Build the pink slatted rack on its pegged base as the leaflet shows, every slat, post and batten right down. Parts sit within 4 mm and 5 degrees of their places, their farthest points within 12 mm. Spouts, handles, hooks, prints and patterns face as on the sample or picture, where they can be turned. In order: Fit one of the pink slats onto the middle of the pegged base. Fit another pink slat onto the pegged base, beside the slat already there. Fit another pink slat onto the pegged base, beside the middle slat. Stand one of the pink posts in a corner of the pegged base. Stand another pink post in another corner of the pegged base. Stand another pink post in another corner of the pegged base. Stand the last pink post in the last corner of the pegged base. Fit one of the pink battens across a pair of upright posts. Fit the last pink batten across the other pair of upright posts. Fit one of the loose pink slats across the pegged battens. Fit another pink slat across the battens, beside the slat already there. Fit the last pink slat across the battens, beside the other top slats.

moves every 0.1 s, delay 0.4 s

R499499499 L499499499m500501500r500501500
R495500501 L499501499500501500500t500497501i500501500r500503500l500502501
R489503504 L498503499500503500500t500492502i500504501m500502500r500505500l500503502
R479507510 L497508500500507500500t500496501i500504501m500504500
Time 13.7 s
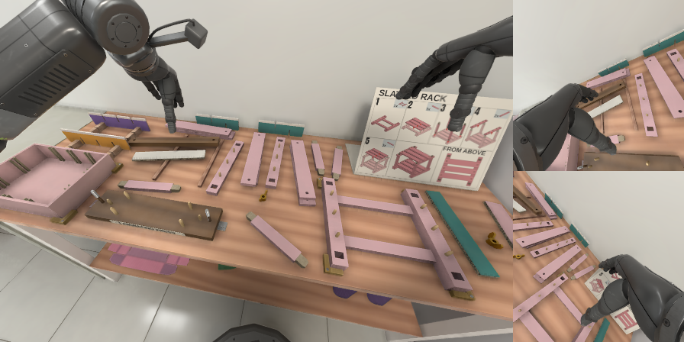C546 R578538329500600500484500599096t515488623i521606624m504606625r487607622l472604602e628538265 L453556351500600500517500401096t515512623i521394624m504394625r487393622l472396602e401542282

R469512515 L495514501500511500500t500492502i500508502m500504500r500505500l500504502
R467512516 L494521503500515500500t500499500i500504500m500502500r500502500l500501500
R474510512 L493525503500519500500t500494500i500508500m500506500r500507500l500504502
R486505507501500500500 L493525503501519499500t500492499i500509499m500511500r500511500l500505502
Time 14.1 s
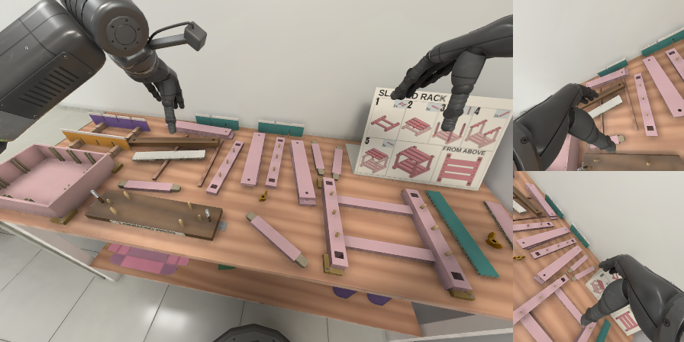C545 R572540332500600500484500599096t515488623i521606624m504606625r487607622l472604602e627538268 L452559352500600500510500401093t515506625i521398625m504397625r488398622l472398604e400543282

R495501501 L495521502501517499500t500491499i500511500m500512500r500512500l500504502
L496516501500513500500t500491499i500504500m500512500r500505500l501506503
L497511501500508500500t500496500i500505500m500505500r500505500l501509503
R499499499 L498505500500504500500t500496500m500505500r500504500
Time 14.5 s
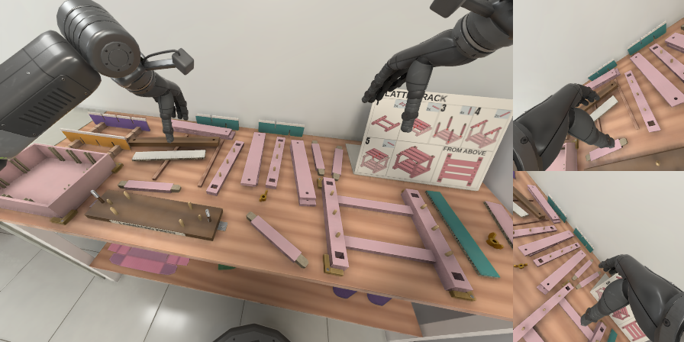C546 R564544337500600500484500599096t515488623i521606624m504606625r487607622l472604602e623536274 L451569353500600500486500401074t515498625i521410625m504406625r488408622l472404606e395550279

L499502500t500491500i500505500m500502500l500505501
Lt501480498i500509499m500505499
Lt500498500i500502500m500501500
Lt499507500i500497500
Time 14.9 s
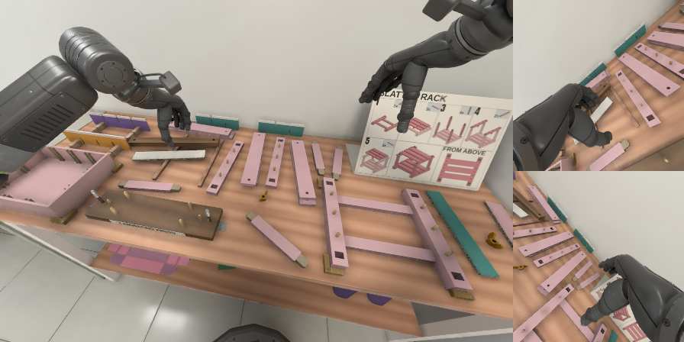C546 R564544337500600500484500599096t515488623i521606624m504606625r487607622l472604602e623536274 L450573354500600500476500403062t515492624i521416625m504414625r488414622l473412609e393554277

hold
hold
R499497498 L499498498t500502500
L499497497
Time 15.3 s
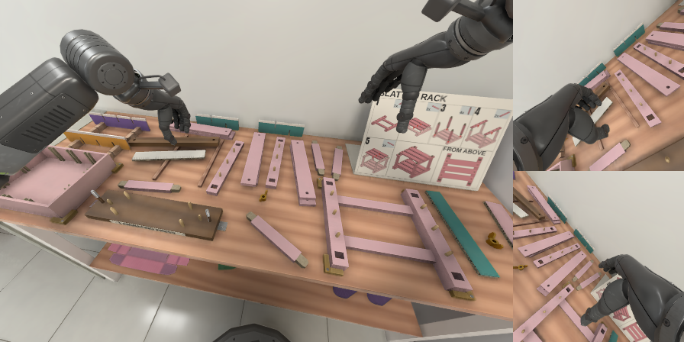C546 R564544337500600500484500599096t515488623i521606624m504606625r487607622l472604602e623536274 L450573354500600500475500403051t515484624i521419625m504417625r488416622l473414609e393554277

hold
hold
hold
B500500499
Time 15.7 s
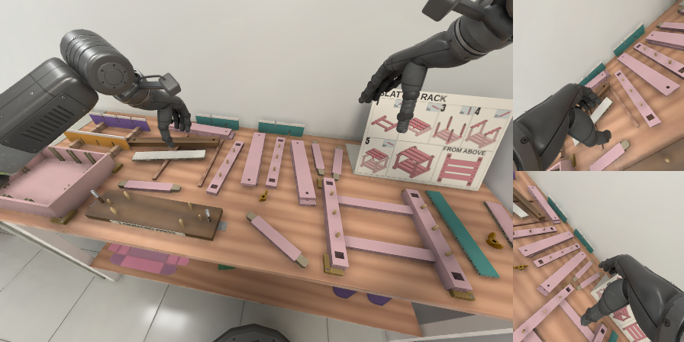C546 R564543337500600500484500599096t515488623i521606624m504606625r487607622l472604602e623536274 L450573354500600500475500403058t515490624i521417625m504417625r488416622l473414609e393554277

B500500492
L499499499 B501499480
B502498465
B503497453
B503497442
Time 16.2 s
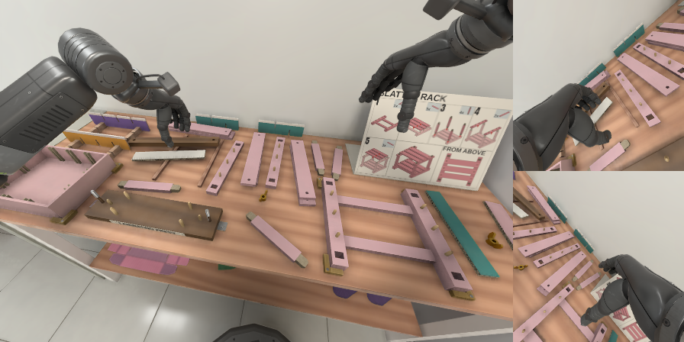C546 R564543337500600500484500599096t515488623i521606624m504606625r487607622l472604602e623536274 L450573354500600500476500403058t515490624i521417625m504417625r488416622l473414609e393554277

B503496434
B504496427
B504496424
B504496424
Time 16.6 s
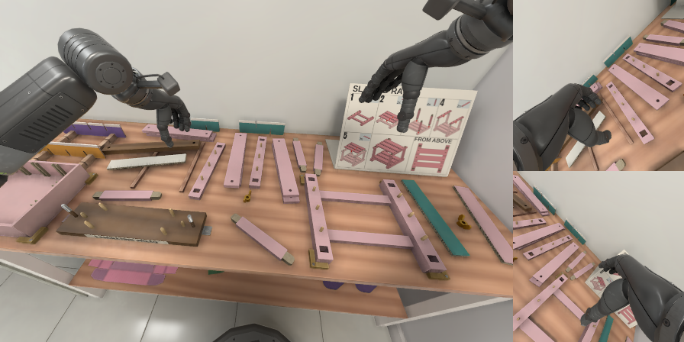C546 R564544337500600500484500599096t515488623i521606624m504606625r487607622l472604602e621536277 L449573354500600500476500403058t515490624i521417625m504417625r488416622l473414609e391554274

B504495426
B504496430
B503496438
B502497448
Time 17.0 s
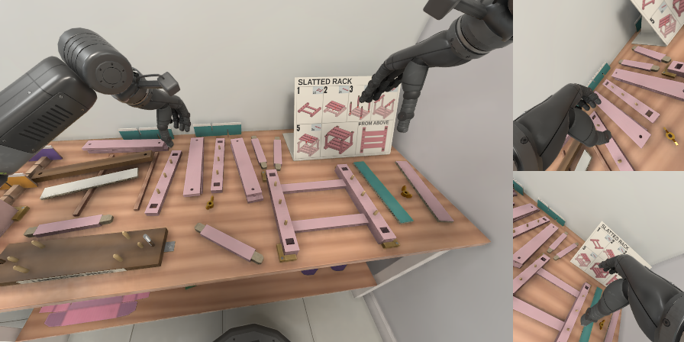C546 R564543337500600500484500599096t515488623i521606624m504606625r487607622l472604602e623536274 L450573354500600500476500403058t515490624i521417625m504417625r488416622l473414609e393554277

B502498460
B502499473
B501499487
hold
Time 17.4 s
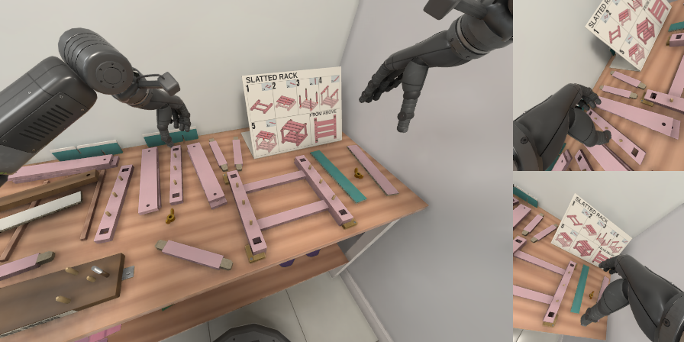C546 R564544337500600500484500599096t515488623i521606624m504606625r487607622l472604602e622536275 L449573354500600500476500403058t515490624i521417625m504417625r488416622l473414609e392554275

hold
hold
hold
hold
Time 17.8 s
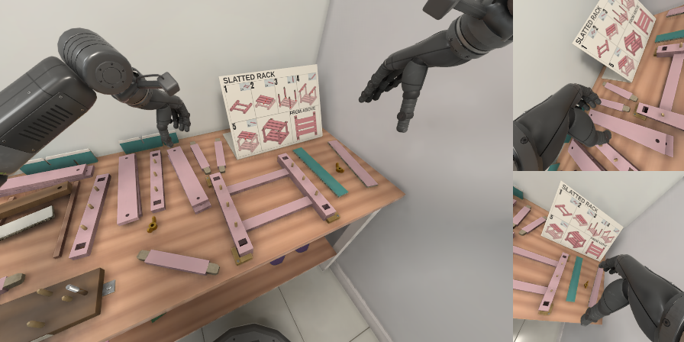C546 R564543337500600500484500599096t515488623i521606624m504606625r487607622l472604602e623536274 L449573354500600500476500403058t515490624i521417625m504417625r488416622l473414609e393554277

L499501500500502500500
L498504500500505500500
L496510501500509500500
L495515502500513500500
L494520503500517500500
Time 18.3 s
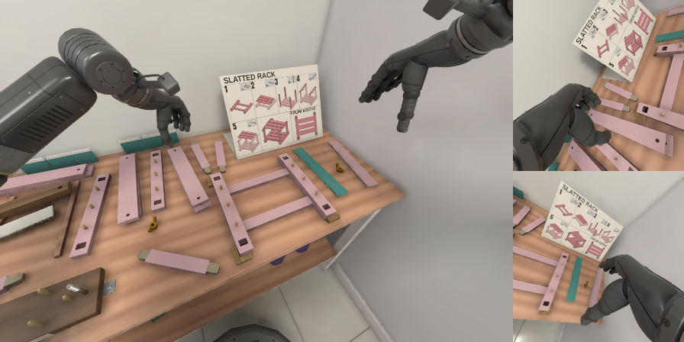C546 R564543337500600500484500599096t515488623i521606624m504606625r487607622l472604602e623536274 L449573354500600500475500403058t515490624i521417625m504417625r488416622l473414609e393554277

L493523503500520499500
L493524504500521499500
L493524504501521500500
L494524504501522500500
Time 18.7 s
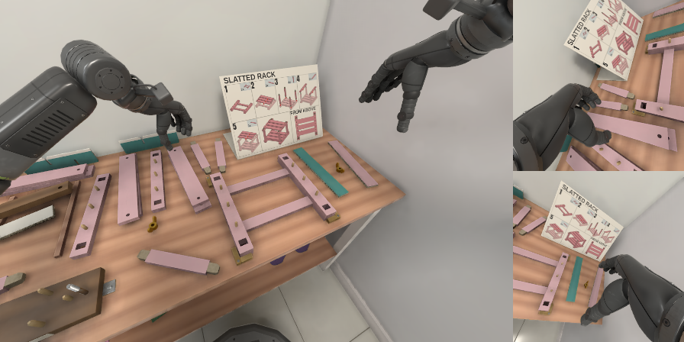C546 R564543337500600500484500599096t515488623i521606624m504606625r487607622l472604602e623536274 L448580355499600500456499410058t515490624i521417625m504417625r488416622l473414609e392558276

L494524504500521500500
L494525504500520500500
L495525503500518500500
L496523502501515500500
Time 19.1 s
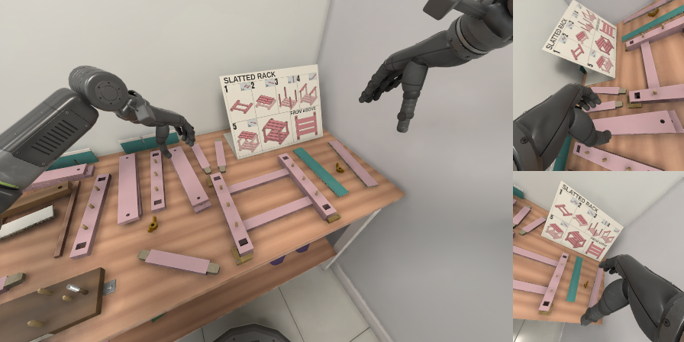C546 R564543337500600500484500599096t515488623i521606624m504606625r487607622l472604602e623536274 L446589357500600500434500425058t515490624i521417625m504417625r488416622l473414609e392564276

L496520501501510500500
L498515500500505500500
L499510499500502500500
L499504499
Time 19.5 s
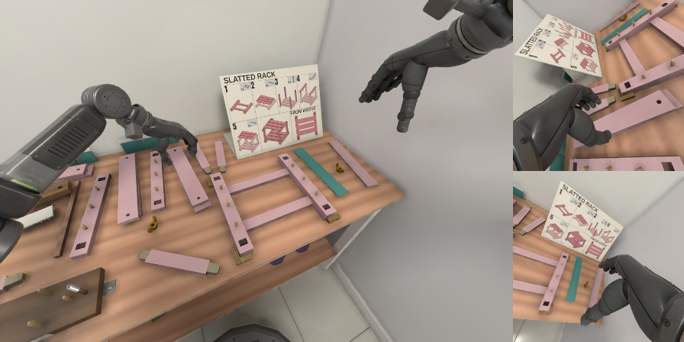C546 R564543337500600500484500599096t515488623i521606624m504606625r487607622l472604602e623536274 L444600359500600500417500445058t515490624i521417625m504417625r488416622l473414609e396569277

L499501499
hold
hold
L500503499
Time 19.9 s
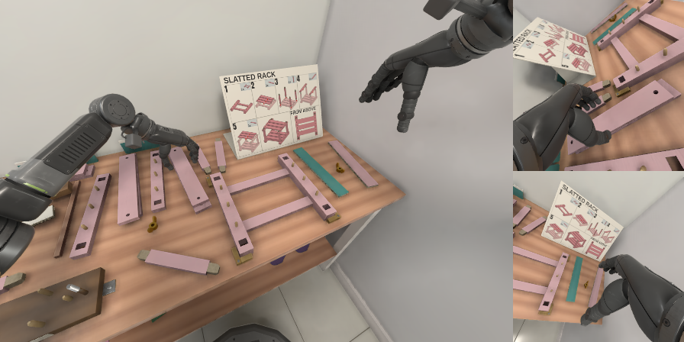C546 R564543337500600500484500599096t515488623i521606624m504606625r487607622l472604602e623536274 L443604359500600500415500447058t515490624i521417625m504417625r488416622l473414609e396571277

L500508499
L499515499
L499517500e501505499
L499517500
L499514499t500498500i500502500m500502500r500503500l500502500
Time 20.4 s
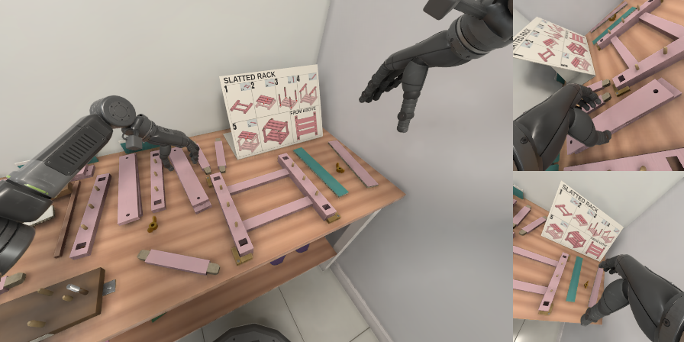C546 R564543337500600500484500599096t515488623i521606624m504606625r487607622l472604602e623536274 L443605359500600500415500447058t515490624i521417625m504417625r488416622l473414609e397572277

L499511498t501495500m500501500
L499507499t500498500i500502500m500502500r500502500l500501500
Lt500496500i500502500l500501500
Lt500501500i500501500
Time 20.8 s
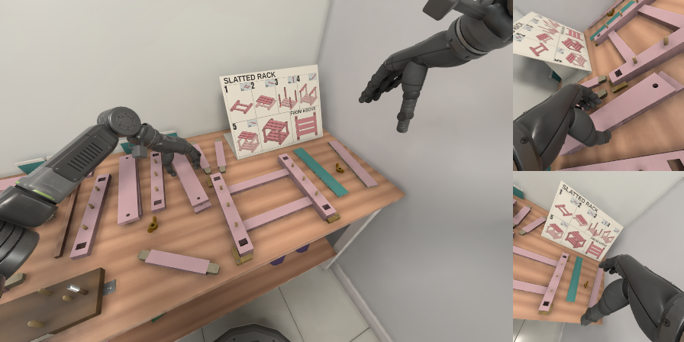C545 R564544337500600500484500599096t515488623i521606624m504606625r487607622l472604602e623536274 L443612359500600500415500447057t515489624i521417625m504417625r488416622l473415609e397574277

hold
Lt500496500i500505500m500505500r500505500l500504500
hold
Li500505500m500505500r500505500l500503500
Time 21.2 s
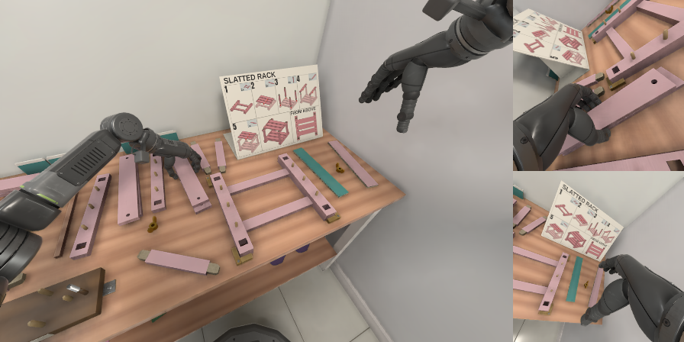C545 R564544337500600500484500599096t515488623i521606624m504606625r487607622l472604602e623536274 L443614359500600500415500447052t515487624i521419625m504419625r488418622l473417610e397575276

Lt500499500i500501500m499500500r500506500l500505500
Lt501490499i500504500m500502500r500505500l500505500
Lt501481497i500508499m500504499r500502500
Lt501475495i500511498m500506498r500503499
hold
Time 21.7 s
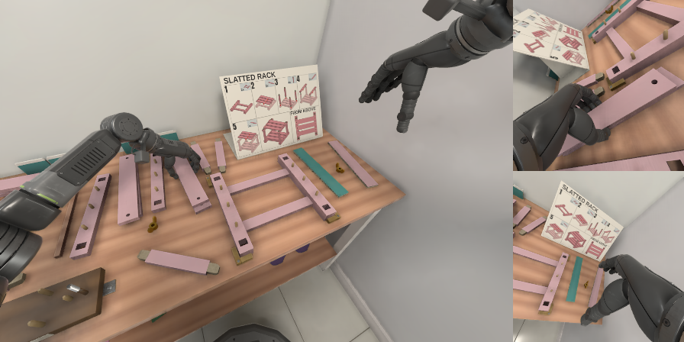C545 R564544337500600500484500599096t515488623i521606624m504606625r487607622l472604602e623536274 L443614359500600500415500447047t515485624i521423625m504423625r488424622l473422610e397575276

Lt500476495i500514498m500507499l500502500
hold
hold
hold
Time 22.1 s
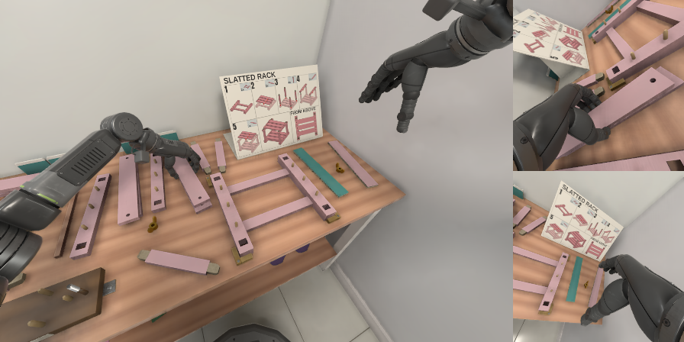C546 R564544337500600500484500599096t515488623i521606624m504606625r487607622l472604602e623536274 L443614359500600500415500447044t516483624i521423625m504423625r487424622l473425609e397575276

L500496499
L500490499
L502479498500498500500
L505469496500495500500
L510458492500490500500
L515450490500486500500
L519445488500483499500e494474502
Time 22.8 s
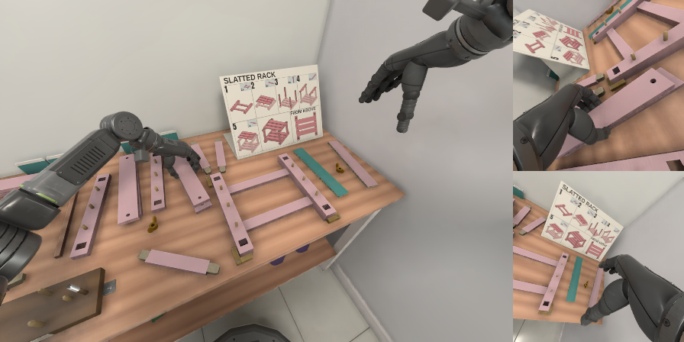C546 R564544337500600500484500599096t515488623i521606624m504606625r487607622l472604602e623536274 L443612359500600500415500447044t516483624i521424626m504424626r487424622l473427609e397574277

L520445487500482499500
L522449487499481500500
L525456488499480500500
L529473490500480500500
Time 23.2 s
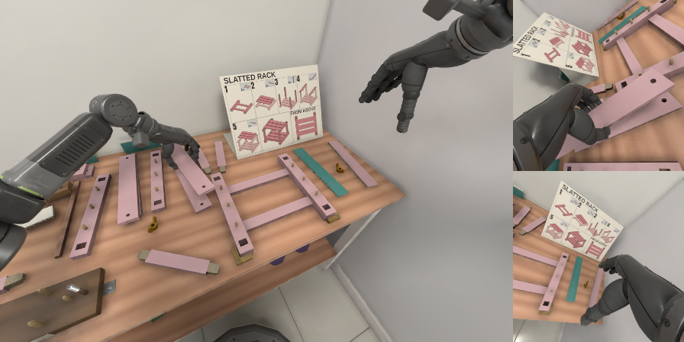C546 R564544337500600500484500599096t515488623i521606624m504606625r487607622l472604602e623536274 L448595357500600500424500435044t516483624i521424626m504424626r487424622l473427609e394566277

L533489491500479500500
L537503492500479500500
L539509493500478499500
L539513493500479499500
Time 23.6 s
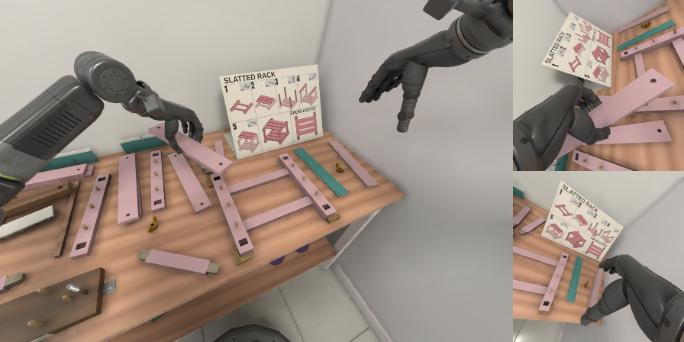C546 R564543337500600500484500599096t515488623i521606624m504606625r487607622l472604602e623536274 L459576352500600500447500415044t516483624i521424626m504424626r487424622l473427609e396557279

L540513493501478500500e531497517
L540514492501478500500
L541515491501479500500
L542518490500479500500t499476494m501507498
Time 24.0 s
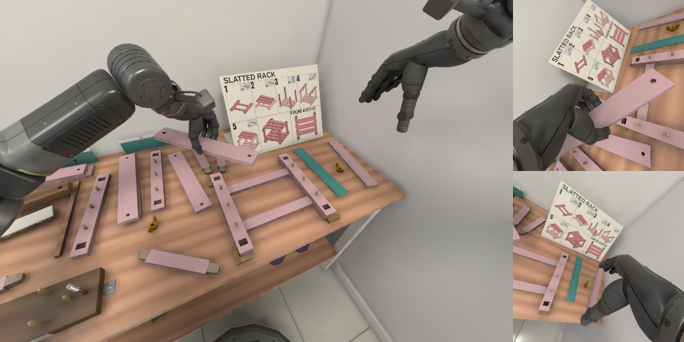C546 R564543337500600500484500599096t515488623i521606624m504606625r487607622l472604602e623536274 L474579349500600500473500404044t516483624i521424626m504424626r487424622l473427610e404556285

L543522488500478500500
L544524486500479500500
L543526485499480500500e552502509
L538525487499482500500e545492506
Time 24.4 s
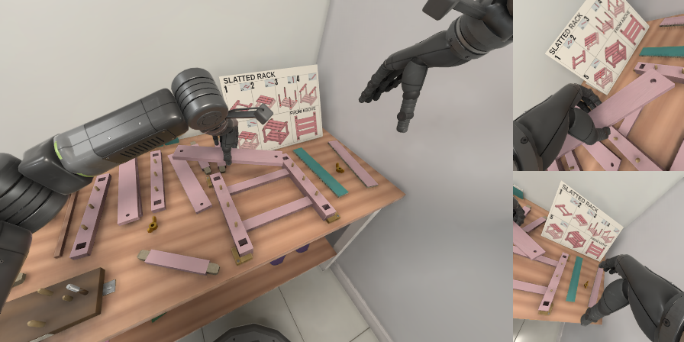C546 R564544337500600500484500599096t515488623i521606624m504606625r487607622l472604602e623536274 L491585346500600501503501400044t515483624i521424626m504424626r487424622l473427609e419556292

L529523490500485500500e537487503
L518517493500491500500e524490501
L508510496500496499500e512494500
Le504497500
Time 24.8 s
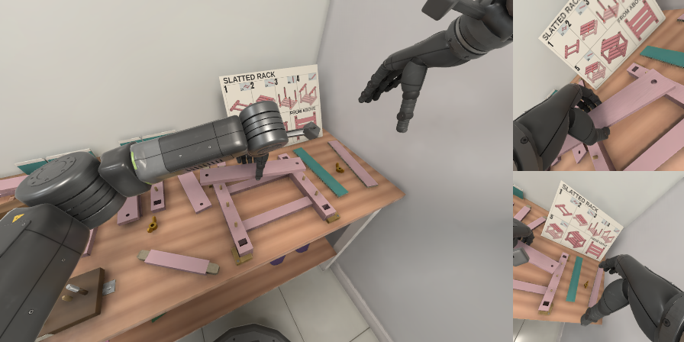C546 R564544337500600500484500599096t515488623i521606624m504606625r487607622l472604602e622536274 L506594341500600499527500404044t515483624i521424626m504424625r487424622l473427609e439557295

L499500499
L499499499500500500500
hold
hold
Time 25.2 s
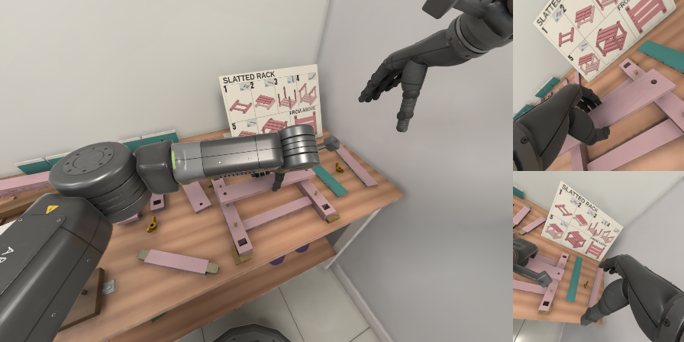C546 R563543337500600500484500599096t515488623i521606624m504606625r487607622l472604602e622536274 L512601339500600499538500408044t515483624i521424626m504424625r487424622l473427609e445554295

L499501499501499500500
L500503499
L500506498501499500500
L500507498501499499500
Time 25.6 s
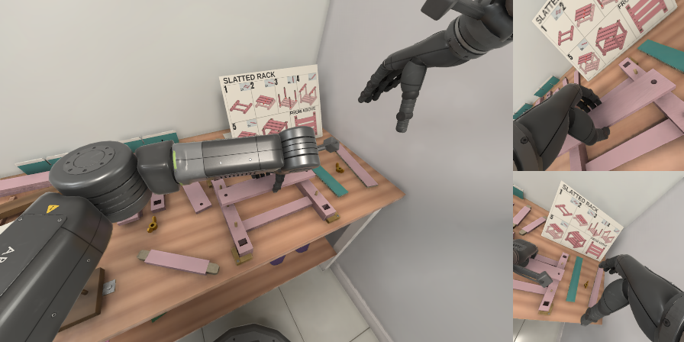C546 R563544337500600500484500599096t515488623i521606624m504606625r487607622l472604602e622536274 L512601339500600499538500408044t515483624i521424626m504424625r487424622l473427609e445554296

L500507499501499499500
L499507499
L499507499t501476495i499513497m500507498r501503499
L499507499
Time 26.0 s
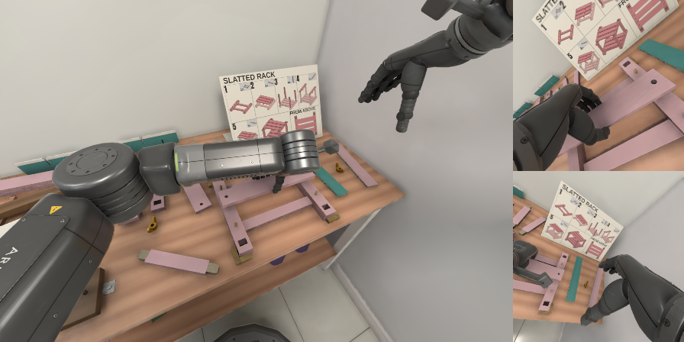C546 R563544337500600500484500599096t515488623i521606624m504606625r487607622l472604602e622536274 L513603339500600500539501408044t515483624i521424626m504424625r487424622l473427610e445556295

L499505499
L499503499
hold
hold
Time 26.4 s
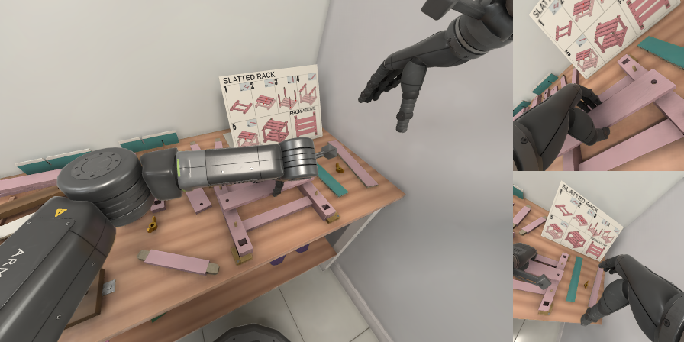C546 R563544337500600500484500599096t515488623i521606624m504606625r487607622l472604602e622536274 L513607339501600501540501408044t515483624i521424625m504424625r488424621l473427610e445558295

hold
L499501499t502472493i500515497m500508498
L499503498t502471493
L499506498t502470492i500516497
